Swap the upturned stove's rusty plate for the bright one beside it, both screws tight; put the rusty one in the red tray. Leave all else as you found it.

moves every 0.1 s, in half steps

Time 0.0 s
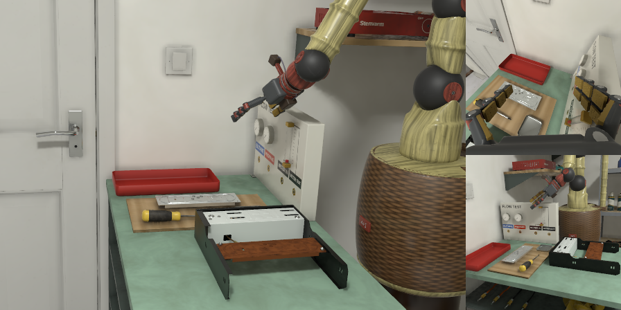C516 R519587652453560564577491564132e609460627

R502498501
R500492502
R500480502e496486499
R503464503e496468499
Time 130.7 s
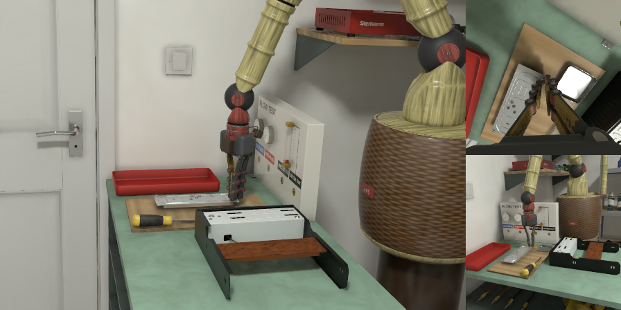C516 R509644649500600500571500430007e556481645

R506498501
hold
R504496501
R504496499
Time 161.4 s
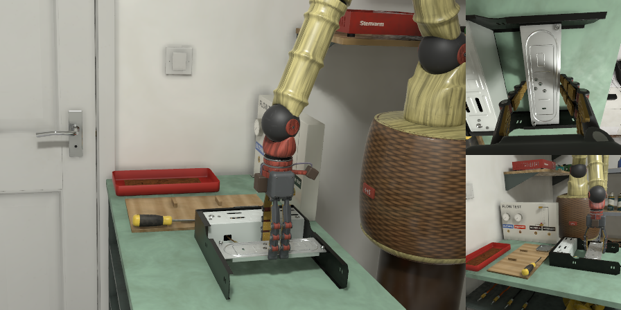C516 R531640555500600500528500404078e572479587

hold
hold
hold
hold
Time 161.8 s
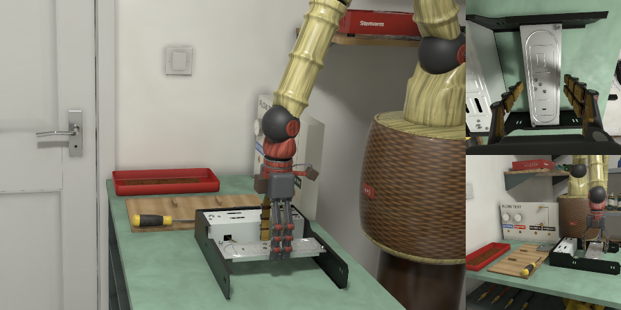C516 R531640555500600500528500404094e572479587

hold
R500478502
R499458502
R492434508
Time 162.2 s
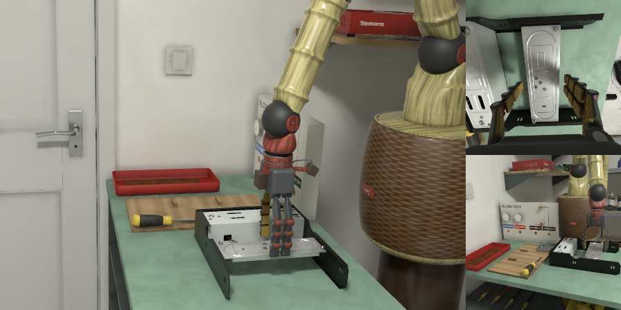C516 R531636555500600500528500404094e574477588

R481428517
R449444535500502500500
R418472554
R400492565500502500500
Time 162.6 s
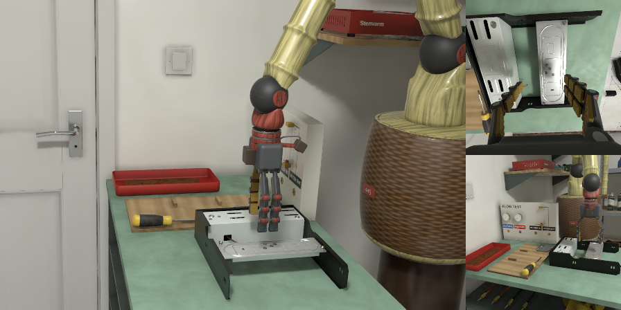C516 R524626560500600500527500404094e572471595

R396496566500502500500
R401496567
R403494566
R404496566
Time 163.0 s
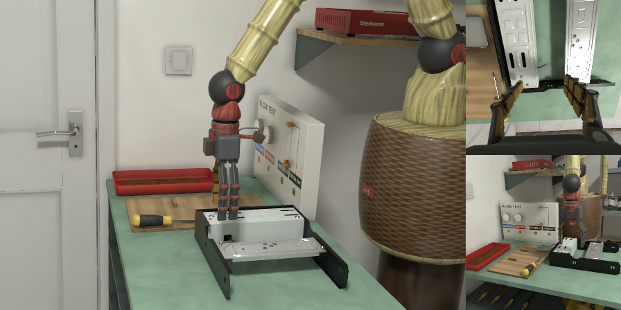C516 R499626575501600499526499404094e562476603

R403498566502498501493
R401502567503498497500
R398506565503500495483
R400510565504502493500
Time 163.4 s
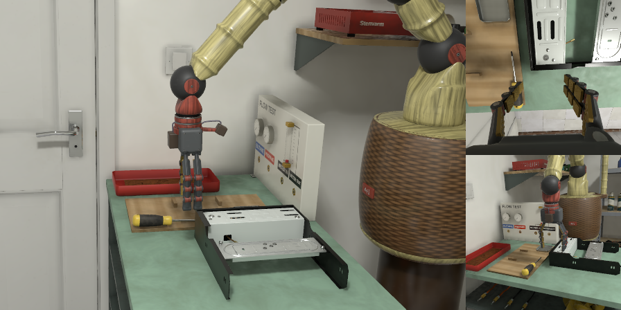C516 R477627588504600501527500404092e550486611

R404512564504502489476
R411512558504502489500
R422514551504502489486
R440512541504500491500
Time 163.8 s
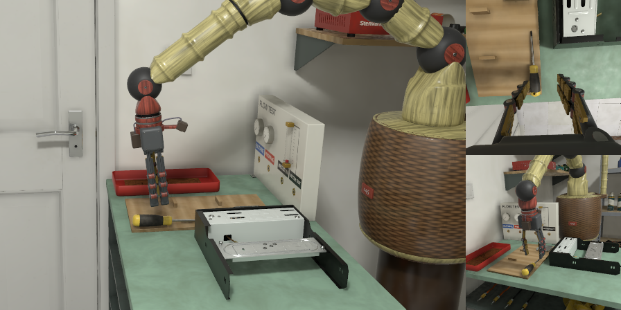C516 R458630600513599503526499403063e537505617

R458512530503500493500
R479514517
R496518509
R503520503500500502500
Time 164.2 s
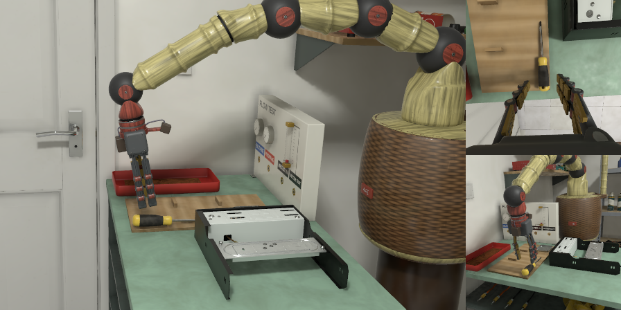C516 R451634604517598504526499403063e533517619

R507518503
R506512501
hold
R502496501
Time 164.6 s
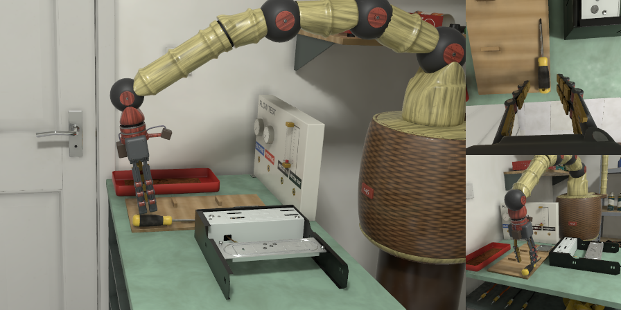C516 R452637605517599504526500403063e533519619

hold
hold
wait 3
R504496501
R506496501
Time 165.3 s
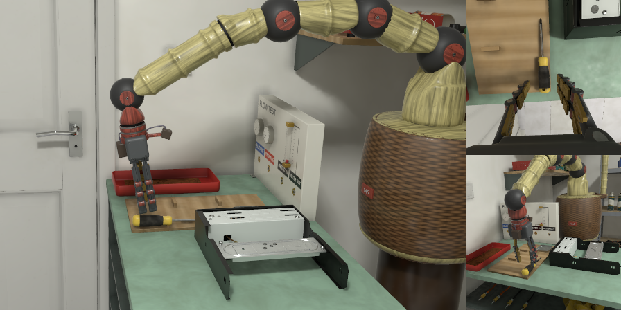C516 R452637605517599504526500403063e533519619

hold
hold
hold
R504508501500498500496
R508522500500498500491
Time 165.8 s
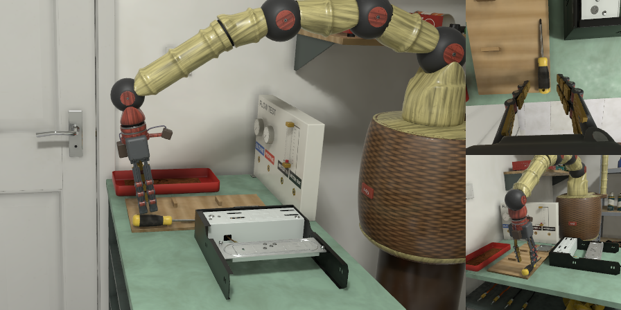C516 R452637605517599504526500403063e533519619

R511532502500498500500
R511534502500498500487
R511530502500498500500
R508522500500498500486
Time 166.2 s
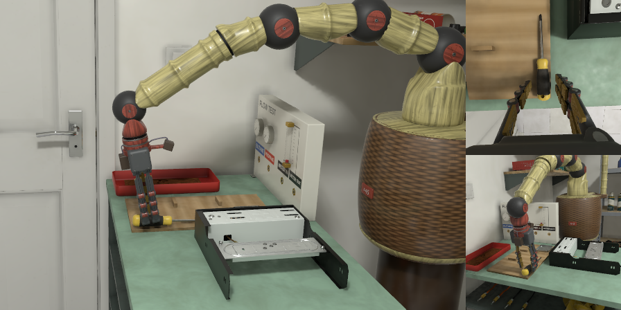C516 R454645605517598505527500404053e533524618

R506516501
R507514503
hold
R502498501
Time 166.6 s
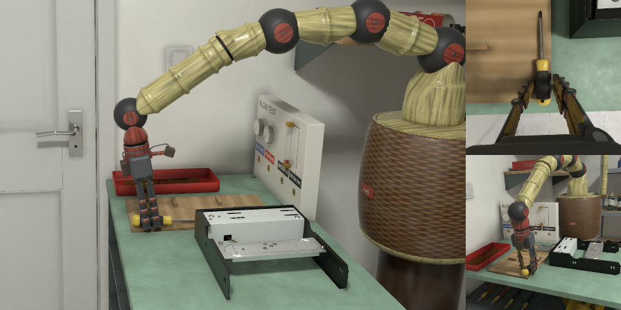C516 R454649605517598505528500404046e532526618

R502496500500500502485
hold
hold
hold
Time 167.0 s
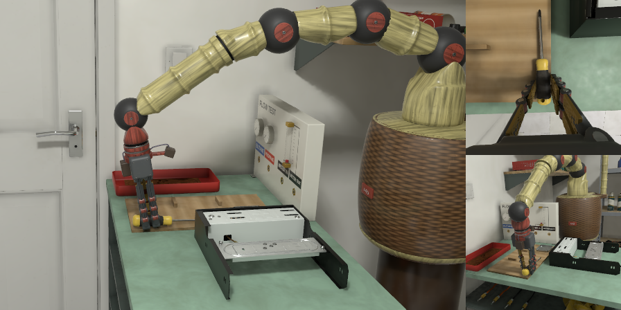C516 R454649605516599505528500404033e532526618

R504496501500500500496
hold
hold
R498480511498508509500
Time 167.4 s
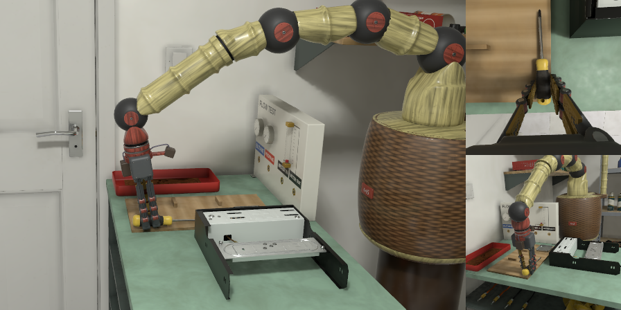C516 R454649604517598505528500404033e533525618

R495462524496516517500
R499444537498526525500
R508442550500536527500
R518446557502542526500
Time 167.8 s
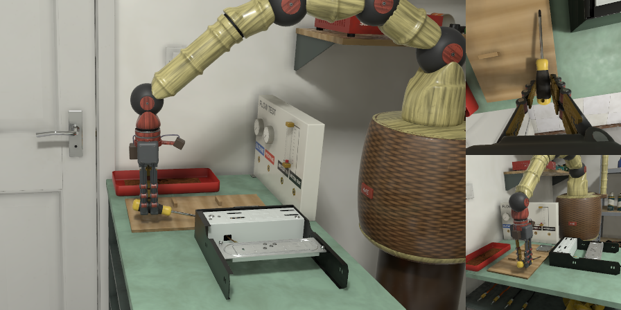C516 R454640611500600502510502400033e538506623

R526456560505546523500
R533464560507548521500
R532464558509548520500
R535464560507548521500
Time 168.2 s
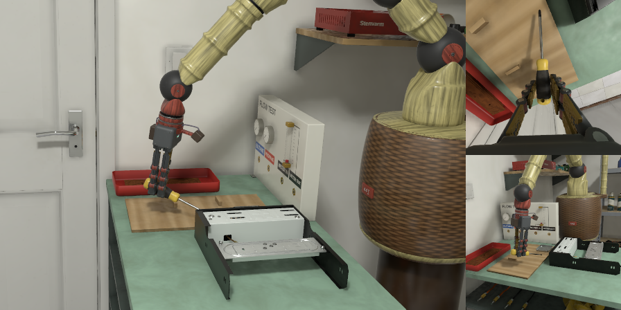C516 R459632624485598508475504403033e546490627

R536462557507548523500
R541462550512546524500
R544462539516546523500
R552462527522544522500
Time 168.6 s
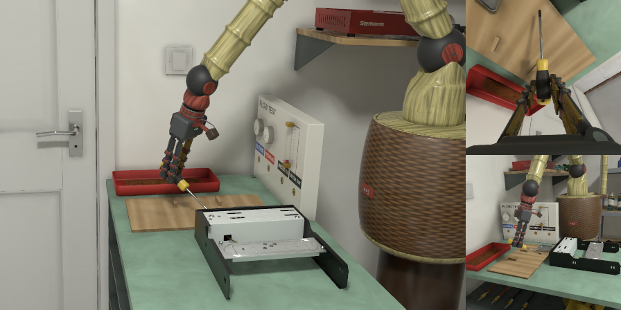C516 R467625635473594522443503418033e556481628

R555462516526542523500
R557462507531540526500
R556462503533536527500
R556464495536532529500
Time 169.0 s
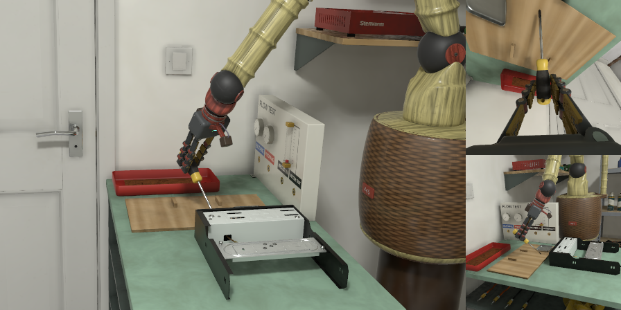C516 R479618637466581548422504438033e569481620

R555466487536528529500
R550472476539520528500
R543478465541510527500
R539484456543504527500
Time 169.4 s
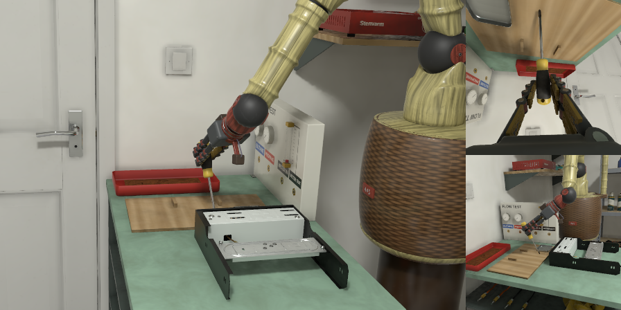C516 R489613632460558571413501451033e574488609

R536488452543502525500
R530494460533500519500
R520500473524498513500
R512508489514498507500
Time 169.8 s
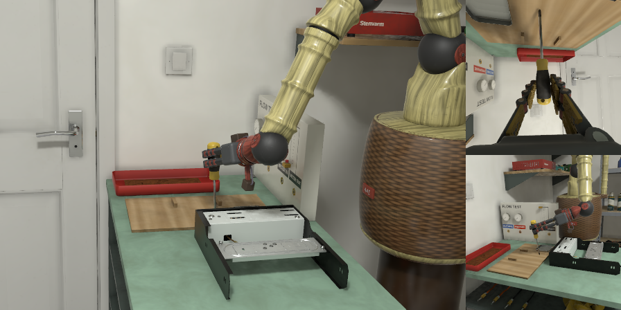C516 R495612624454533582413500451033e575500597

R506514499
R502510501
hold
hold
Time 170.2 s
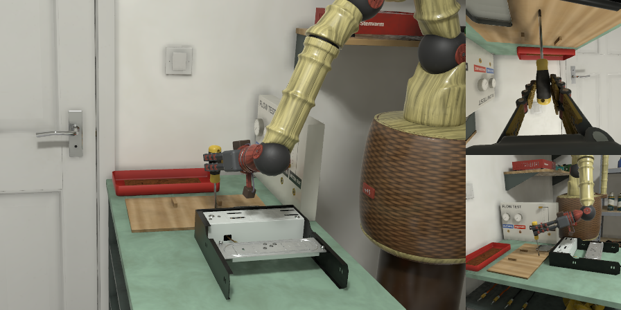C516 R496614623453530583413501451033e574503595

R508502490498500500500
R514504480
R517506475
R519508475
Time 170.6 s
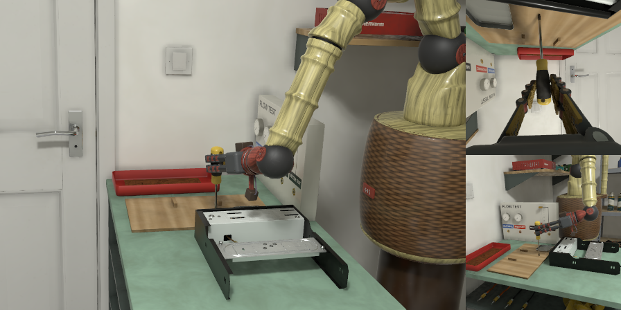C516 R497614620453530583413500451033e575504593

R519508475
R517510477
R516508480493500496500
R514508482488500493500
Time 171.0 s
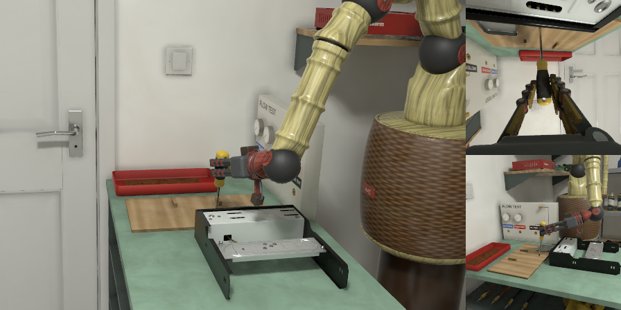C516 R501615614453531583413500451032e577504590

R510506491479500490500
R506504499473500488500
R501502504470500485500
R501500506470500485500
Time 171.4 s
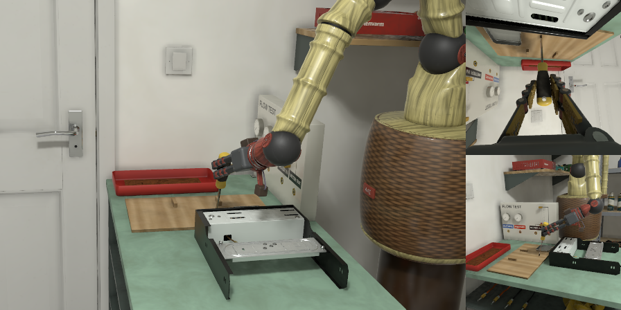C516 R502615612457547577413501451032e579496594

R501500506470500485500
R501500506470500485500
R501502506470500485500
R503502505470500485500
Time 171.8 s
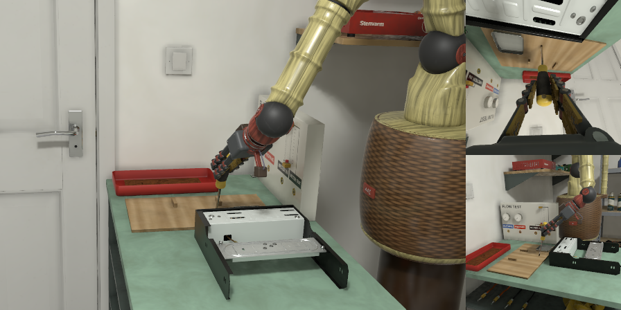C516 R501614612463565566413500451032e581485601

R503502505470500485500
R501502506470500485500
R501502506472500484500
R501502506470500485500
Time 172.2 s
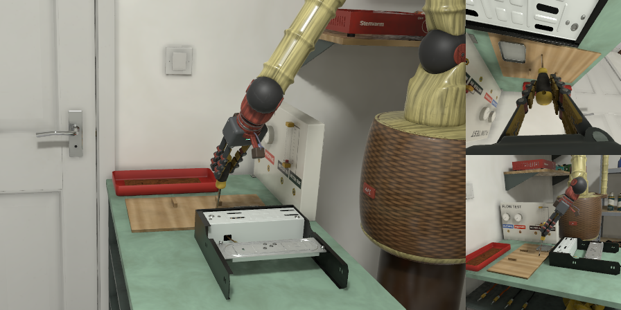C516 R501614613471581551413500451032e581477608

R502502508470500485500
R502502508472500484490
R501502506472500484490
R501502506472500484490
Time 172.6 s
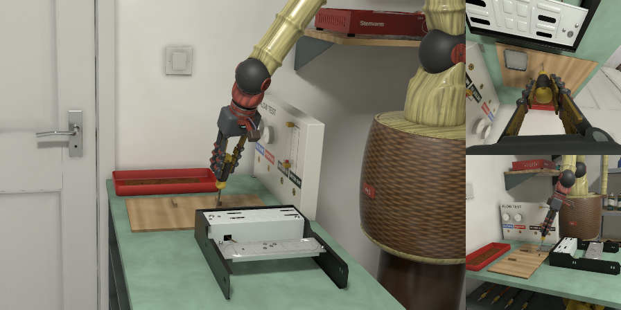C516 R501614613481592534413500451031e579471614

R501502506472500486500
R503502505476500487500
R503502505486500491500
hold
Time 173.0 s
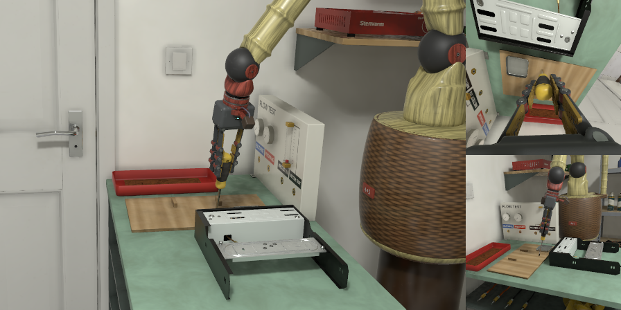C516 R501614614488597521413500451031e577468619

hold
R506504501
hold
hold
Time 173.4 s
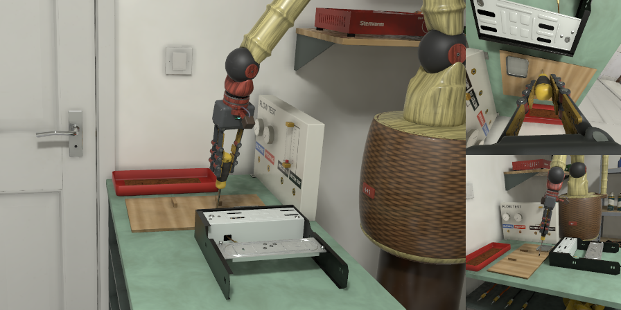C516 R501614614488597521413500451031e577468619

hold
R505484503
R506464501497496497500
R512442489494476493500
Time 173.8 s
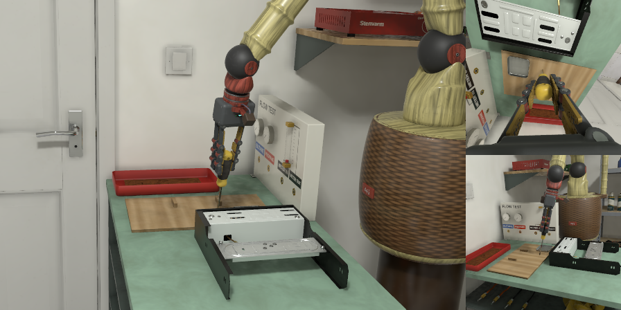C516 R501611614489597520413500450031e578466620

R527436477493452487500
R537432465490430482500
R545434456489414480500
R546440450487404480500
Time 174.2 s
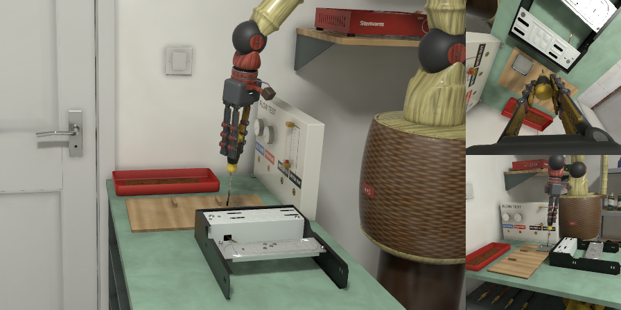C516 R508598607493599509445504416031e586456622

R549446447488396482500
R549458447490390486500
R550474449494388491500
R550488451497386495500
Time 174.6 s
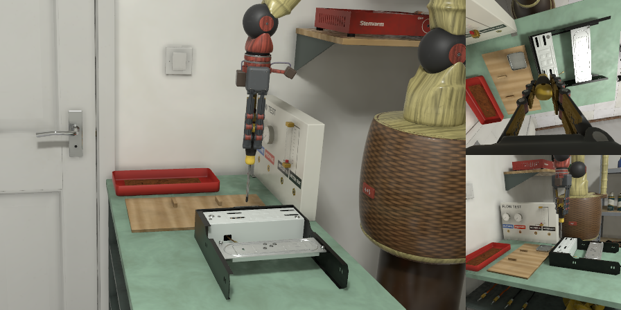C516 R517590597499600501510501401031e593450621

R550494451500384498500
R550496449500384498500
R550496451500386498500
R549496454498386499500
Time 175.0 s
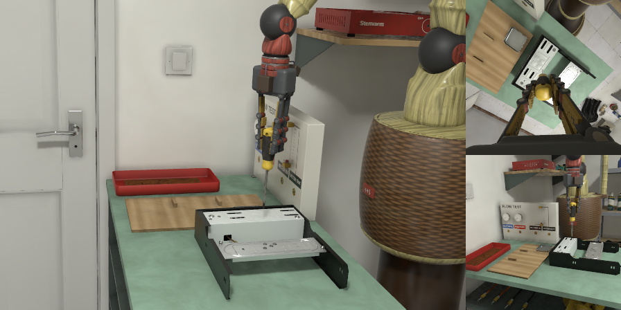C516 R528589585500600501586501450031e598448618

R549496454498386499500
R549496454498386500500
R549498454500386500500
R549498454500386498500
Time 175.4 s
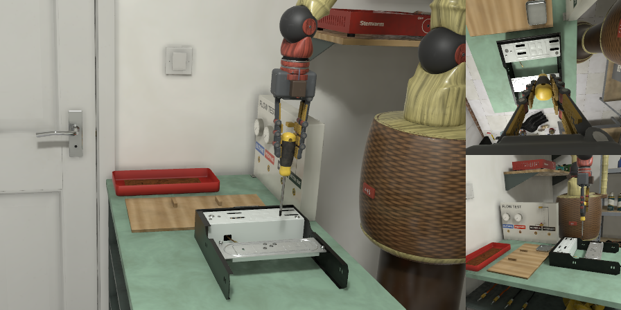C516 R539589574499600500595501530031e603447614

R548496452500386498500
R549496454498386499500
R549496454498386499500
R547496456498388499500
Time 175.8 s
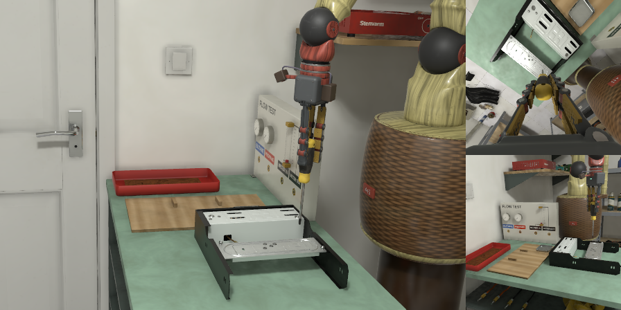C516 R549589564500600500541500591031e607446611

R545494456500392500500
R540496462500402500500
R535496467500416498500
R529498475498436499500
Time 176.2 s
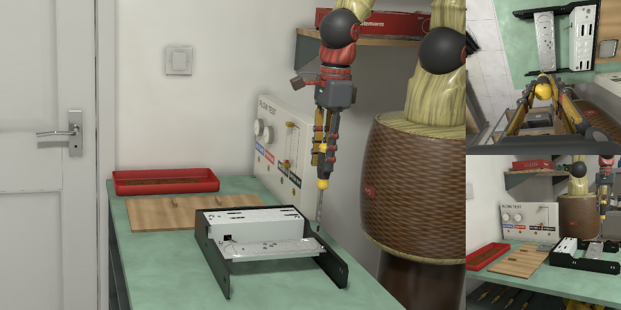C516 R556589556499600501478499598031e610446608

R520500481498452499500
R512508491498470499500
R508514498500484498500
R504518501500494500500
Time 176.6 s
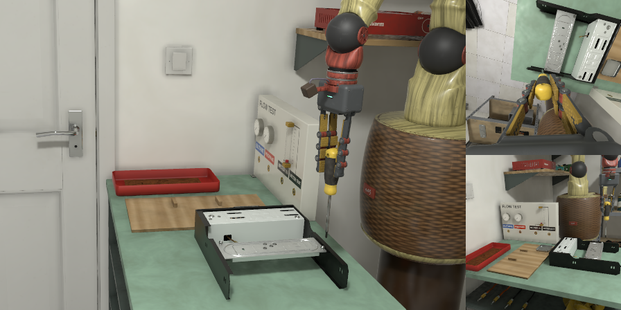C516 R560591552500600500448500586031e610447606

R502518501
R502512501
hold
hold
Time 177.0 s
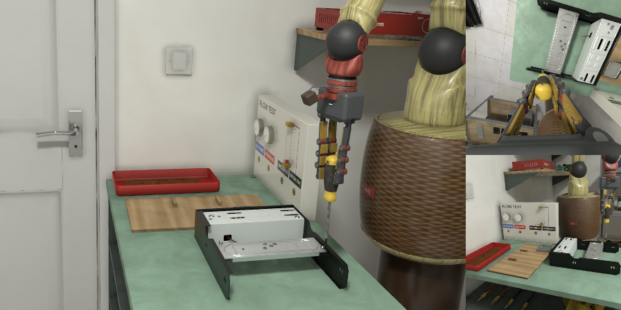C516 R560595551500600500448500585031e609448604

hold
hold
R501498504
R499498504
